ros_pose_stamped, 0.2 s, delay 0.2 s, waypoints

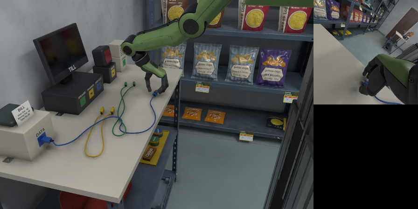R 422 -367 26, 5 -1 -100, -98 -20 -5, 30, tips 14 20 124, 21 65 125, 4 65 125, -11 48 117. Base. Camera 160 647 539, 22 -84 -49, -97 -25 0
pose: {position: {x: 0.4217, y: -0.3672, z: 0.0260}, orientation: {x: -0.773, y: 0.633, z: -0.022, w: 0.013}}
gripper: {position: 0.0300}
thumb: {thumb_x: 0.0141, thumb_y: 0.0198, thumb_z: 0.1243}
index: {index_x: 0.0215, index_y: 0.0650, index_z: 0.1250}
middle: {middle_x: 0.0039, middle_y: 0.0646, middle_z: 0.1252}
ring: {ring_x: -0.0114, ring_y: 0.0476, ring_z: 0.1166}
base: {forward: 0.0000, left: 0.0000, turn_left: 0.000}

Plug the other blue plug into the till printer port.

pose: {position: {x: 0.4307, y: -0.3650, z: 0.0199}, orientation: {x: -0.773, y: 0.634, z: -0.022, w: 0.016}}
gripper: {position: 0.0301}
thumb: {thumb_x: 0.0139, thumb_y: 0.0202, thumb_z: 0.1243}
index: {index_x: 0.0214, index_y: 0.0649, index_z: 0.1250}
middle: {middle_x: 0.0044, middle_y: 0.0648, middle_z: 0.1252}
